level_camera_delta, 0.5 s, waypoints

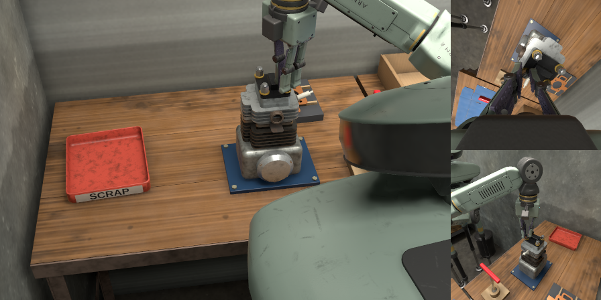R 101 597 876, 1 100 0, -61 0 79, 14. Base. Camera 846, -1 66 75, 100 2 0

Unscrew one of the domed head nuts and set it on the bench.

R501500502500370501495 B500500500
